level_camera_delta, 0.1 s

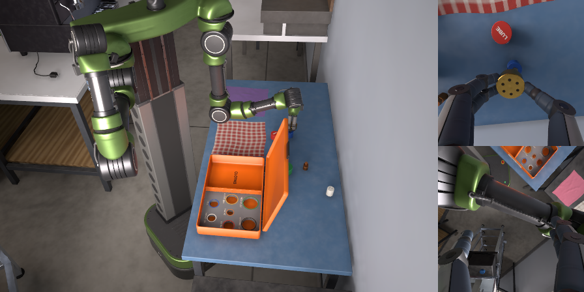R -392 673 909, 0 100 0, 61 0 -79, 126, tips 0 -75 146, 12 74 147, -12 74 147. L 310 1241 1395, 2 100 2, 31 -3 95, 36, tips 0 27 145, 12 -26 146, -12 -26 146. Base. Camera 1334, -3 70 71, 100 5 0

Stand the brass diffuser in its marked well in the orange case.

R500500500500500500500 L439473443501525501485t500479493i500517495m500517495 B500500500
